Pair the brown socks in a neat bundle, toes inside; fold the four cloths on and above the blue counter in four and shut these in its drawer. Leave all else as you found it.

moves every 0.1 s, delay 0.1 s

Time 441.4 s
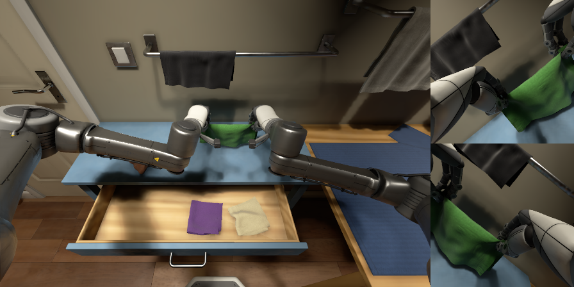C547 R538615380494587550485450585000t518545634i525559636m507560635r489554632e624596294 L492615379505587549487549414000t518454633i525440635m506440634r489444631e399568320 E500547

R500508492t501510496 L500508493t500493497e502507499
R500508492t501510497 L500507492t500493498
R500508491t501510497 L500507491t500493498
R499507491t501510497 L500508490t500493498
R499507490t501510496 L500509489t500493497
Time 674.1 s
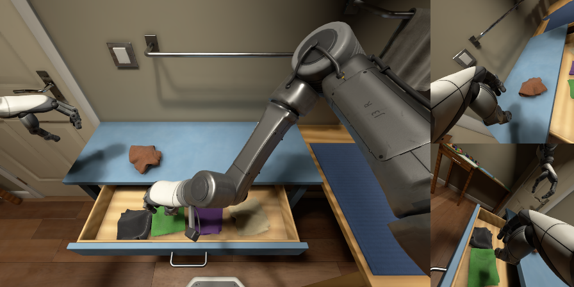C547 R463630303478597507407477527018t516535633i525569634m506570635r489570631e556536335 L391592347511599513438517424047t513481634i525418635m507418635r489417631e353520241 E500547

Rt501511497i499494499m500497499
Rt500498500i500501500m500501500
Rt499493502i500502501m500501501
Rm500502501 B499500500
B491500500
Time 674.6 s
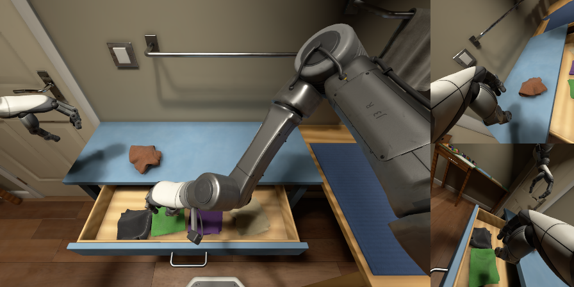C547 R464629303477597507407476529020t516534634i525570635m506569635r489570631e558537335 L391592347511599513438517424047t513481634i525418635m507418635r489417631e353520241 E500547

B477500500
B461500500
B450500499
B445500499
B446500500
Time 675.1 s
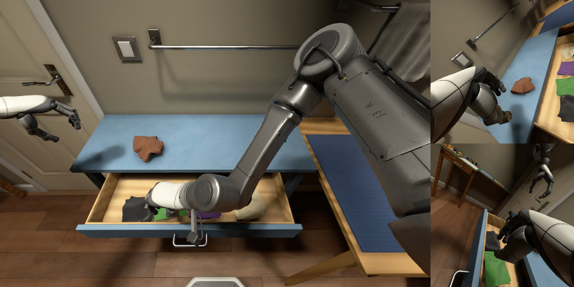C547 R464629302477597507407476529022t515532634i525570635m506570635r489570631e557536337 L391592346511599513437517424047t513481634i525418635m507418635r489417631e353520242 E500547

B454500500
B466500500
B483500500
hold
hold
